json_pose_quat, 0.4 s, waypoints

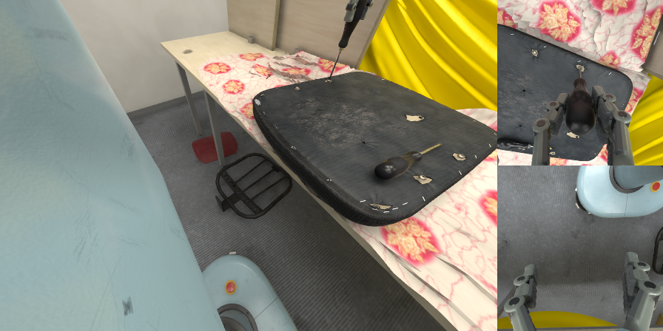R 216 -242 718, 0 0 -100, 0 100 0, 104. L 675 398 982, 2 1 -100, 99 13 2, 32. Camera 116 63 1078, 35 52 -78, 83 -55 0
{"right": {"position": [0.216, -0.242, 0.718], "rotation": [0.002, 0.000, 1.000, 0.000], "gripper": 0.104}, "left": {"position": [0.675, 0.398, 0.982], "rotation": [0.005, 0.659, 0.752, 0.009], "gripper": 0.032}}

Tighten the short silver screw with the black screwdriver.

{"right": {"position": [0.217, -0.241, 0.718]}, "left": {"position": [0.675, 0.398, 0.979], "rotation": [0.005, 0.753, 0.658, 0.011], "gripper": 0.023}}
